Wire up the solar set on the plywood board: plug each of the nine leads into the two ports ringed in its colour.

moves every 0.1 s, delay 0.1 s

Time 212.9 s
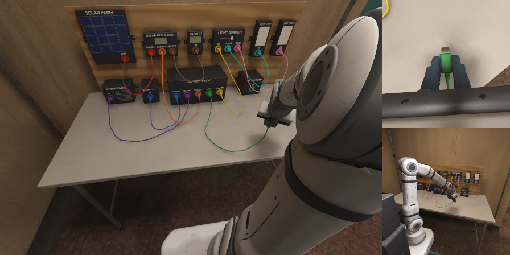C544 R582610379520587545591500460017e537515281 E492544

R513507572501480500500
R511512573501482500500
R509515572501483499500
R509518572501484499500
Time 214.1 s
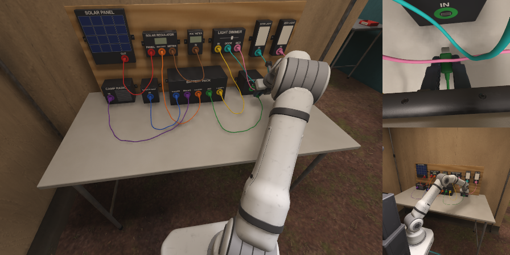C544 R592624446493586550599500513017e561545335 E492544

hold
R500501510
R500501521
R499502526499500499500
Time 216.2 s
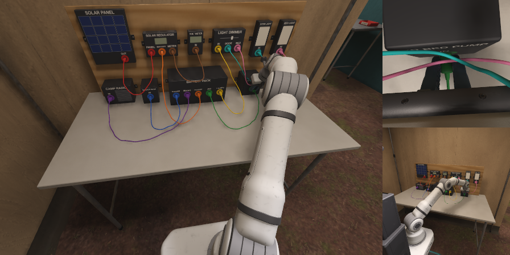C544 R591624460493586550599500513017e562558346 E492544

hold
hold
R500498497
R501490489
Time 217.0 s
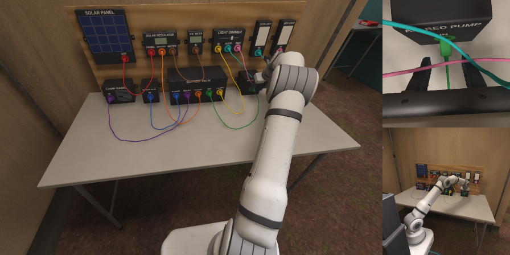C544 R593619449493587549599500513054e561545335 E492544

R516492434496500499500
R517494431496499499500
R517494430496500500500
R518495430495500500500
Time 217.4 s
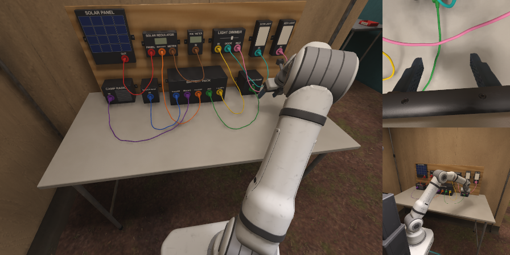C544 R599615423494589545599500514070e560532317 E492544

R519496431494500499500
R522496432493500499500
R526498435492500499500
R530503450489500499500
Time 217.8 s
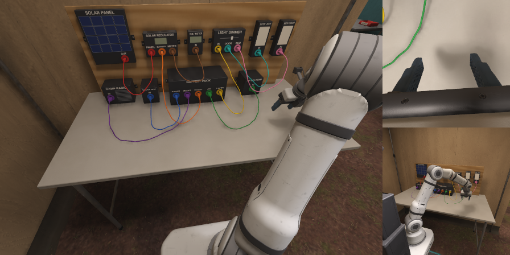C544 R607614395495592539599500513070e558524303 E492544

R531507468487500498500
R522506486490500499500
R510502495495500499500
hold
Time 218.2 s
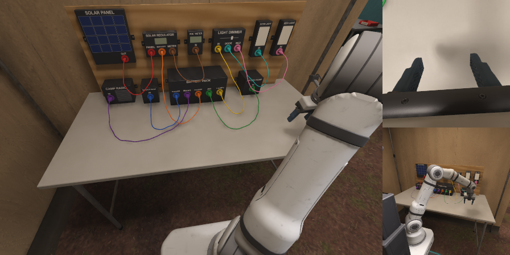C544 R617616383496596526599500513070e562526303 E492544

hold
hold
R500500500
hold
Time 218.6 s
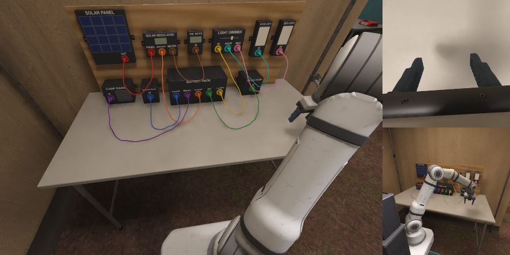C544 R617615383497597525599500513070e562526303 E492544

hold
hold
hold
hold
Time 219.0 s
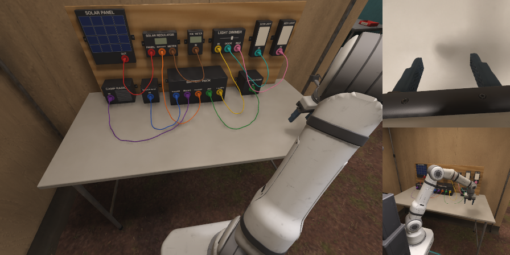C544 R617615383497597525599500513070e562526303 E492544

hold
hold
hold
hold
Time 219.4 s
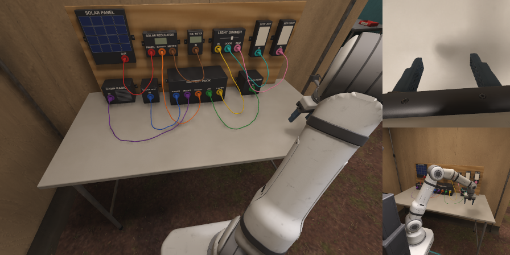C544 R617615383497597525599500513070e562526303 E492544

hold
hold
hold
hold
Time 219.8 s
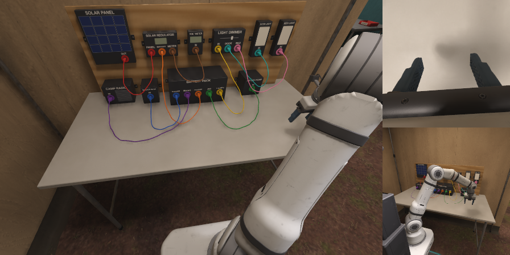C544 R617615383497597525599500513070e562526303 E492544

hold
hold
hold
hold
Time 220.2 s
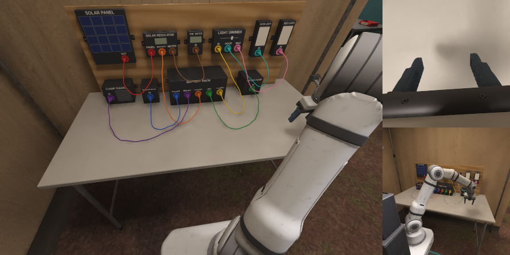C544 R617615383497597525599500513070e562526303 E492544

done
